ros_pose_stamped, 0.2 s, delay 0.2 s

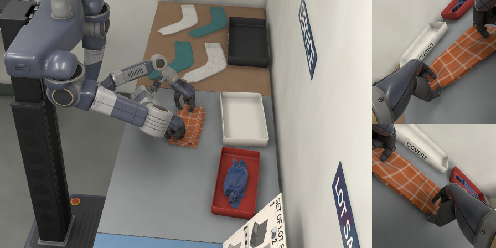R 410 66 816, 7 -1 -100, 100 -4 7, 19, tips 15 22 123, 16 68 124, 6 44 71, -10 40 63, -21 39 57. L 441 255 816, 9 -1 -100, -96 26 -8, 16, tips 15 -24 123, 16 -67 124, 7 -44 71, -10 -40 63, -21 -39 57. Base. Camera 508 -1518 2175, -3 78 -63, 100 7 4
right_pose: {position: {x: 0.4103, y: 0.0655, z: 0.8155}, orientation: {x: 0.721, y: 0.692, z: 0.024, w: 0.027}}
right_gripper: {position: 0.0191}
right_thumb: {thumb_x: 0.0150, thumb_y: 0.0218, thumb_z: 0.1231}
right_index: {index_x: 0.0159, index_y: 0.0679, index_z: 0.1238}
right_middle: {middle_x: 0.0065, middle_y: 0.0440, middle_z: 0.0712}
right_ring: {ring_x: -0.0099, ring_y: 0.0402, ring_z: 0.0631}
right_little: {little_x: -0.0209, little_y: 0.0391, little_z: 0.0569}
left_pose: {position: {x: 0.4409, y: 0.2550, z: 0.8161}, orientation: {x: -0.609, y: 0.792, z: -0.029, w: 0.032}}
left_gripper: {position: 0.0161}
left_thumb: {thumb_x: 0.0150, thumb_y: -0.0244, thumb_z: 0.1232}
left_index: {index_x: 0.0161, index_y: -0.0671, index_z: 0.1239}
left_middle: {middle_x: 0.0066, middle_y: -0.0440, middle_z: 0.0710}
left_ring: {ring_x: -0.0100, ring_y: -0.0403, ring_z: 0.0634}
left_little: {little_x: -0.0208, little_y: -0.0393, little_z: 0.0569}
base: {forward: 0.0000, left: 0.0000, turn_left: 0.000}

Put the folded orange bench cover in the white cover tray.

right_pose: {position: {x: 0.4158, y: 0.0639, z: 0.8115}, orientation: {x: 0.721, y: 0.692, z: 0.026, w: 0.032}}
right_gripper: {position: 0.0027}
right_thumb: {thumb_x: 0.0157, thumb_y: 0.0352, thumb_z: 0.1219}
right_index: {index_x: 0.0164, index_y: 0.0593, index_z: 0.1229}
right_middle: {middle_x: 0.0065, middle_y: 0.0440, middle_z: 0.0662}
right_ring: {ring_x: -0.0099, ring_y: 0.0402, ring_z: 0.0595}
right_little: {little_x: -0.0208, little_y: 0.0395, little_z: 0.0532}
left_pose: {position: {x: 0.4458, y: 0.2536, z: 0.8122}, orientation: {x: -0.608, y: 0.792, z: -0.033, w: 0.034}}
left_gripper: {position: 0.0000}
left_thumb: {thumb_x: 0.0156, thumb_y: -0.0369, thumb_z: 0.1217}
left_index: {index_x: 0.0162, index_y: -0.0582, index_z: 0.1225}
left_middle: {middle_x: 0.0066, middle_y: -0.0440, middle_z: 0.0661}
left_ring: {ring_x: -0.0100, ring_y: -0.0403, ring_z: 0.0599}
left_little: {little_x: -0.0207, little_y: -0.0393, little_z: 0.0538}
base: {forward: 0.0001, left: 0.0000, turn_left: 0.000}
